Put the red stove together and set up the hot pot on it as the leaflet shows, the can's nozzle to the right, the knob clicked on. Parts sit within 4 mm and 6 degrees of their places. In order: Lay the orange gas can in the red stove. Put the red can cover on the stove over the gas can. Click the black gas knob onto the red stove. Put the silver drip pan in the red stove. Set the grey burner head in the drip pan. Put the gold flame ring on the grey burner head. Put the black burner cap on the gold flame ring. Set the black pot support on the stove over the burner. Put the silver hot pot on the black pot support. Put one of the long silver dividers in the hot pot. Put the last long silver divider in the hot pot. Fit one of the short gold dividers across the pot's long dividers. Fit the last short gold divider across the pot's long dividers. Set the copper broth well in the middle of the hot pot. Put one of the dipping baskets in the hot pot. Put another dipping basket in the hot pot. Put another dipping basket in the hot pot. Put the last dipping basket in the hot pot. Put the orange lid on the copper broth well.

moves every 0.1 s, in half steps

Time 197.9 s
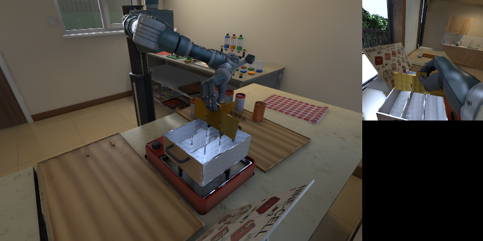C530 R531567389500573432423456454000t519551618i524559626m506557625r490543556l478542551e474515434

R498510506488500490500
hold
R499500504
hold
hold
R501498502
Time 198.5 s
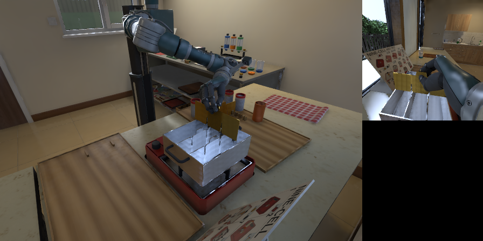C530 R531569389503569428421457456000t519551618i524559626m506557625r490543556l478542551e474517434

R503502503
R501506502
R499508504498500499500
R499510504
R499510504
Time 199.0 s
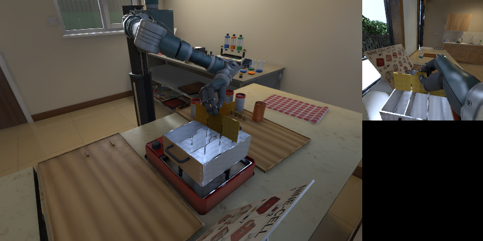C530 R531571389503569428421457456000t519551618i524559626m506557625r490543556l478542551e475518435

R499506504
hold
hold
hold
R498502501
R498510501
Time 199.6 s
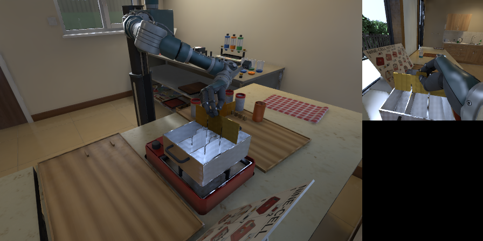C530 R531572389503569428421457456000t519551618i524559626m506557625r490543556l478542551e475519435

R498518501
R499524504t505534473i494471486
R499530504
R499534504e510516507
R501532504
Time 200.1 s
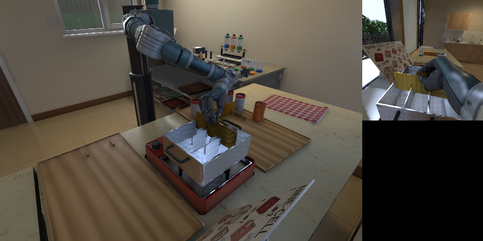C530 R531580388503569428421457456000t519551618i524560626m505556625r490543556l478542551e476523436

R501526504
R499514504
hold
hold
hold
R499510504
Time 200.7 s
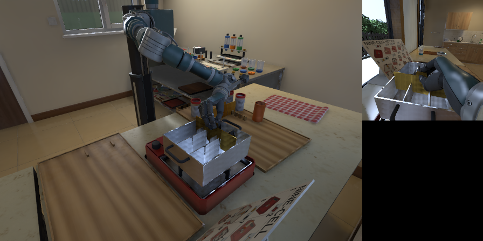C530 R531584389503569428421457456000t519551618i524560626m505557625r490543556l478542551e477525437

R499522504
R499528504
R499526502t503527482i496477490m499481489
R499516504t501510495i499492498m500493497
Rt500499500i499500500m499500500
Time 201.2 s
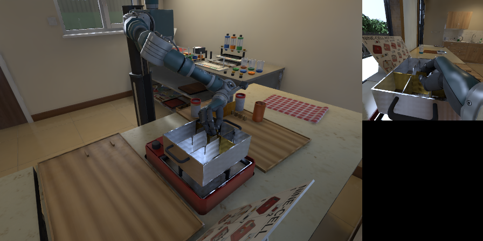C530 R531591388503569428421457456000t519551618i525560626m507557626r490543556l478542551e479530438

Rt499499500i499501500m499501500
Rt500499499i499502499m499501499
Rt500499499i499502499m500502499
Rt499492501i499505499m500505499r500499502l500499501
Rt498484504i500505499m501507499r500498504l500498504
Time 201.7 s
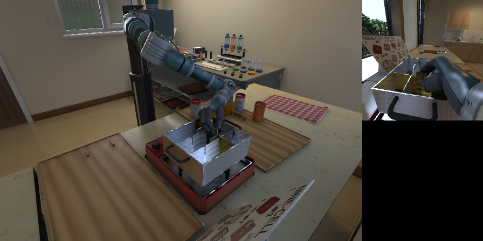C530 R531591389503569428421457456001t518546619i523564626m505561625r490543556l478542551e479530438

Rt497483505i500503500m501507500r500499503l501497504
Ri501500500m501504500r500499506l501498505
R499494502m500501500l501500503
R499472502t499498501m500499500r500500504l500500503
R500450506500498500500t500502501i500497500m500497500r500499504l500500503e494470490
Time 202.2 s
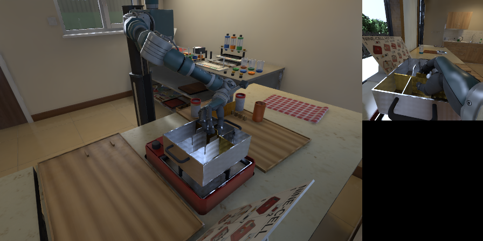C530 R531589389503569428421457456022t515529624i524566625m506567625r490541563l479540557e478528438

R504448522503492503500i500495500m500495500
R509462542508484508500t500501500i500499500m500499500
R513482558511476511500t501511497i499495498m500495498r500500499l501500500
R517500567511470513500t500501500i500499500m500498500r500501500l501500501
R518506571513468514500t500507498i499496499m500496499r500501499l501500500e497486497
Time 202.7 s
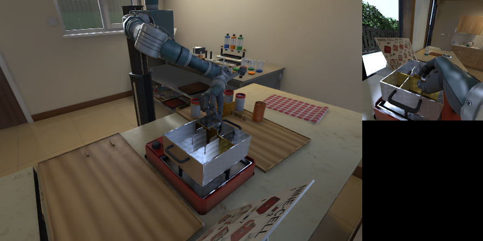C530 R534581400509574434433455441009t516537623i523561624m506561624r490540565l479539559e475521435

R518508571513470514500t501512496i499493498m500494498r500500497l500500498e504484501
R518508571513470514500t499497501i500501501m500501501r500500501l500500501
R519508572513470514500r500500501l500500501
R518510571513470514500i501505502
R520506570513468514500e508490502
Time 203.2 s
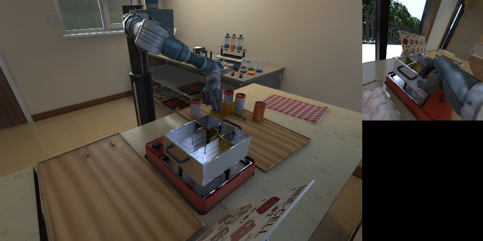C530 R539584419516583447459456420012t515534624i524561626m506561625r490540566l479539560e476519435

R519508572515468514500e508488502
R519508572515470514500e513492506
R518508569513470514500e513492506
R520510570513468514500e513494506
R519508572513468514500e513496506
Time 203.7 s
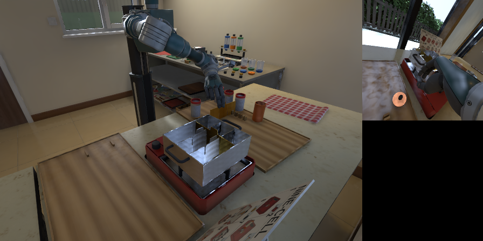C530 R545587438518591462490464407014t515533624i524562626m506561625r490540566l479539560e479516437

R519508572513470514500e515494506
R520508570513470514500e515492506
R520508570513470512500e518492509
R520510570513470512500e518494509
R519510572515468514500e518496509
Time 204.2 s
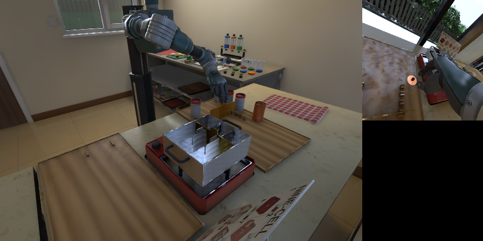C530 R550590457514597478521475405014t515533624i524562626m506561625r490540566l479539560e485515440

R522510570515468514500e520498512
R522514570513468514500e522500512
R520518570513470514500e525502515
R519522566513472514500
R515526552510478509500
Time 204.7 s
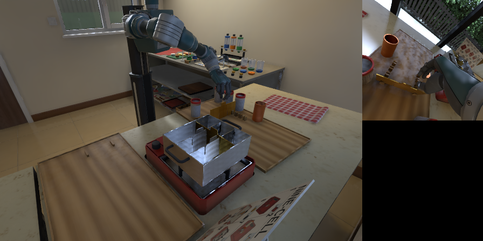C530 R556595476505600493550492414014t515533624i524562626m506561625r490540566l479539560e491515444

R509526536507484506500
R503516518
R502506507
R499500502500500500500
R499498502
R499500502
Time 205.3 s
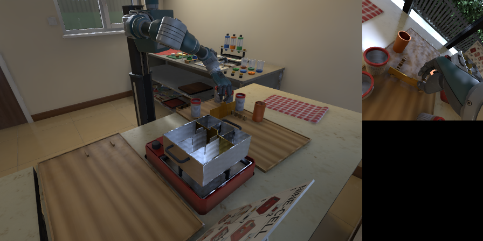C530 R557598480502600497556496417014t515533624i524562626m506561625r490540566l479539560e493517445

R499514502
R500528500
R502534501498500501500
R499532502e510516509
R499518502
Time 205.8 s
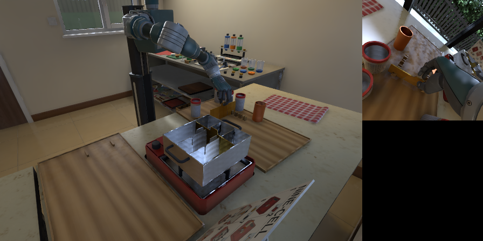C530 R557605480502600496556495417014t515533624i524562626m506561625r490540566l479539560e494521446

hold
hold
Rt500504500i500496500m500497500
Rt500506500i500494500m500495500
Ri500494500m500494500
Rt500505500i500494500m500494500
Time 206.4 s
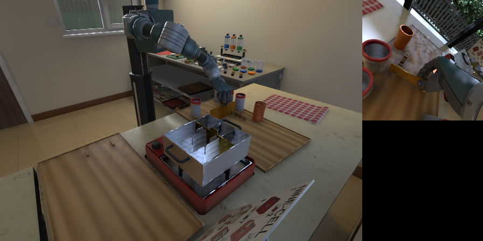C530 R557606480502600496556495417004t515537625i524557626m506557626r490540566l479539560e494521446

Rt500505500i500494500m500494500
Ri500496500m500497500
Rt503520491i497490495m499491494r500500499l500500499
Rt506539476i494481489m498482487r500500497l500500497
Rt509549462i493474484m498475482l501500497
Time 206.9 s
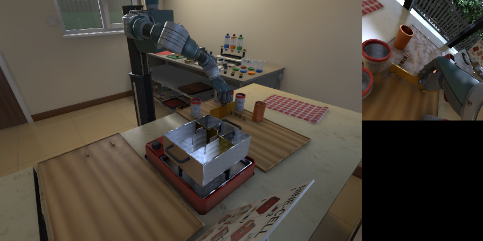C530 R557606480502600496556495417000t515542624i524553625m506553625r490540565l479539559e494521446

Rt509547464r500500497
Ri492474485r500500497l501501497
Rt509546465i493473484m498475483
R499498504r500500497
Rr500500497l500500498
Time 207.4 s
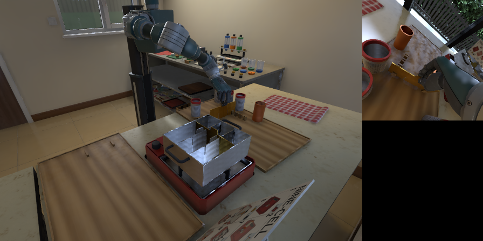C530 R557606480502600496556495417000t515543623i523553625m506553625r490540561l479540555e494521446

hold
Rr500501497l500500498
R499496504
R499480504
R499460504r499501499l500501499
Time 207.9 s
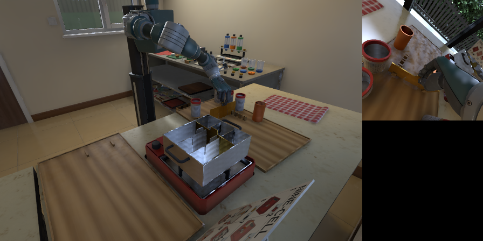C530 R557605480502600496556495417000t515543623i523553625m506553625r490541557l479540552e494521446

R499444504
R499440504e492462492
R499446502r500501499l500501499
R501456502
R499474502
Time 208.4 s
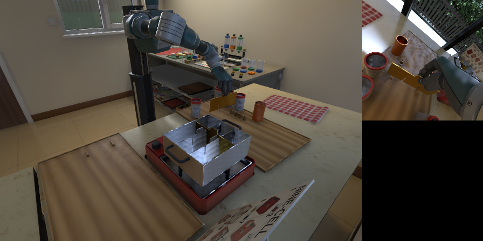C530 R557591480502600496556495417000t515543623i523553625m506553625r490542556l478542551e492513444

hold
hold
hold
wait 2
R499500502
hold
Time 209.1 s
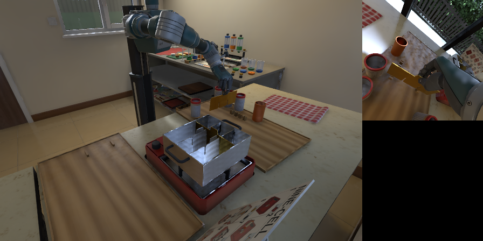C530 R557590480502600496556495417000t515543623i523553625m506553625r490542556l478542551e492512444

hold
hold
R492482485500508500500
R484466462498518499500
R473454439498526499500e461472477
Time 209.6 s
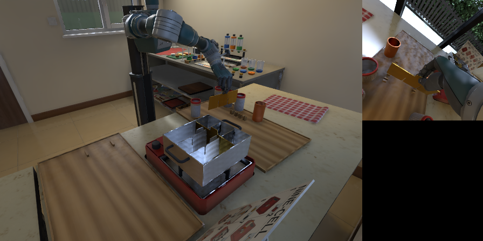C530 R555586474502600495549495413000t515543623i523553625m506553625r490542556l478542551e489511443

R467452424498532499500e453470475
R465450416498536499500e451474476
R465452416498536501500e452480478
R465454416498536501500t508545466r500501500e452480480
R465454416498536501500e453482483
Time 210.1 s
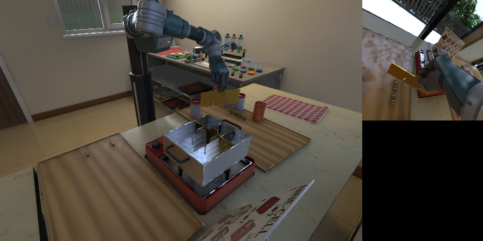C530 R546574451500600494518494402000t514543623i523553625m506553625r490543556l478542551e476504436

R465454416498536499500e454484485
R465454416496536499500e460486489
R465454416496536501500e460490489
R465454416498536501500e465488492
R465454416498536501500e469488493
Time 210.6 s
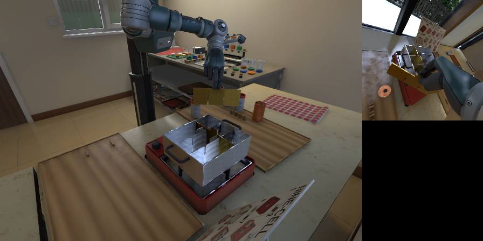C530 R536562428497600493484492402000t514543623i523553625m506553625r490543556l478542551e464500433

R465454416496536499500e474492495
R465454418496538499500e480492497
R465454418498538501500e484488500
R465458416498536501500e492492500
R465460416496536501500e496494501
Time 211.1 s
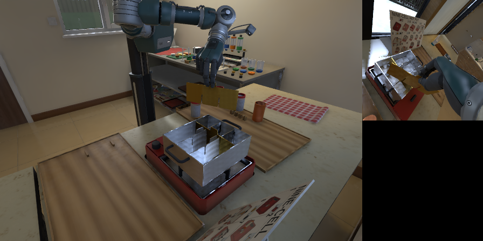C530 R527551404494600493452491413000t514543623i523553625m506553625r490543556l478542551e459497432

R465468418496536499500e502498501
R465476418496536499500e508500502
R465494418496536501500e518508503
R466514420496534501500e529518502
R472546436498528501500e529530502
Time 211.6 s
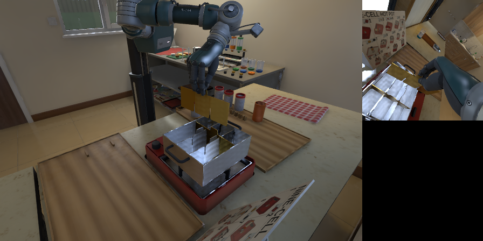C530 R518550381492599493427489433000t514543623i523553625m506553625r490543556l478542551e462498432

R479570455498520499500e527540499
R489570478498510499500e519538499
R495552495e511528499
R499526504498500499500
R498506506
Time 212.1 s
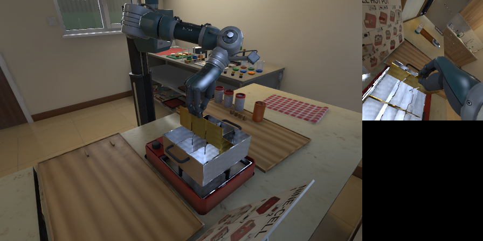C530 R516564376492599493422489438000t514543623i523553625m506553625r490543556l478542551e465506432

hold
hold
hold
hold
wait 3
R501496504498500501500
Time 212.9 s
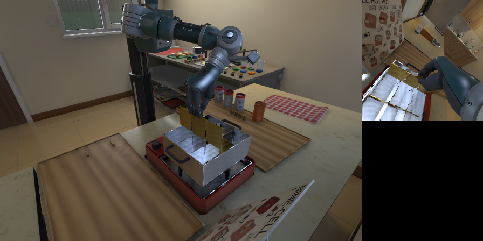C530 R516564377492599493422489438000t514543623i523553625m506553625r490543556l478542551e465506432

R500498506
R500500506496498501500t508545467i493472483
R501502504
R499504504
R499508504
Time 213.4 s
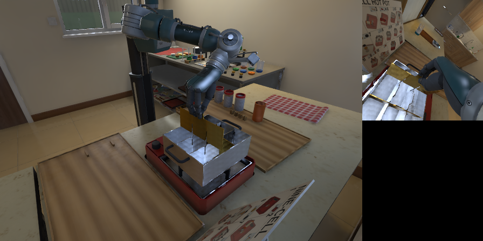C530 R516566377491599491423487438000t514543623i524553625m506553625r490543556l478542551e465506432

R499512504
R499512504
R499506504
hold
hold
R499508504
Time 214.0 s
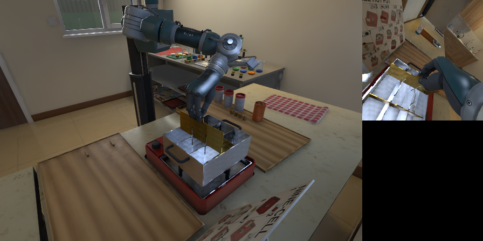C530 R516568377491599491423487438000t514543623i524553625m506553625r490543556l478542551e466508432

R499520504
R499532504
R499534504
R499532504
R499528504
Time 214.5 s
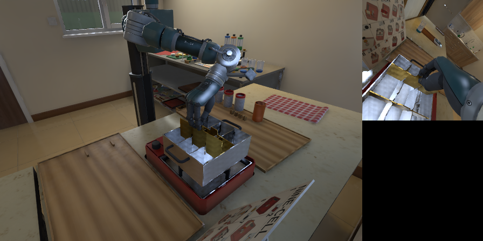C530 R516577377491599491423487438000t514543623i524553625m506553625r490543556l478542551e467512432

R499528504
R499530504e512514503
R499532504e513516504
R499528504e512518503
R499518504e510514503
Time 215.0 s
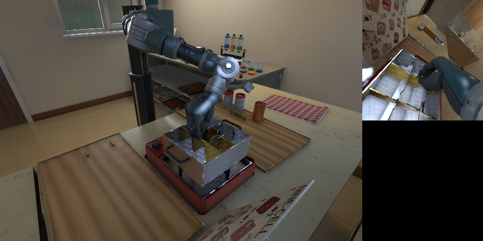C530 R516586377491599491422487438000t514543623i524553625m506553625r490543556l478542551e469516433

R498510506e508506502
hold
R499498504
hold
hold
R499498504t503526487i496485493m499486492
